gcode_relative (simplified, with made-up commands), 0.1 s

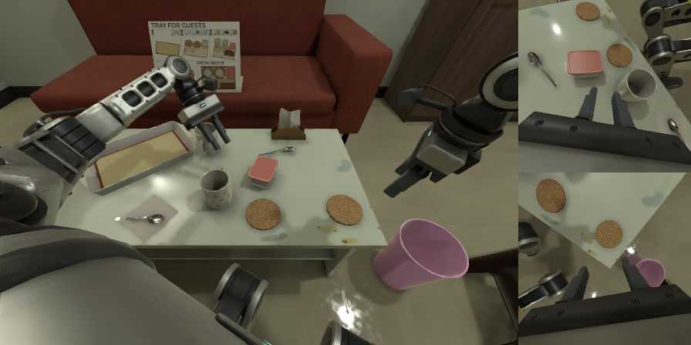R 459 -85 199, 4 16 -99, 97 -23 0, 60. L 450 343 134, -12 -63 -77, -98 20 0, 27. Base. Head 28 48. Camera 109 37 500, 59 32 -74, 47 -88 0

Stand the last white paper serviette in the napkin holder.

M100 (base) 0.0 0.0 3.3
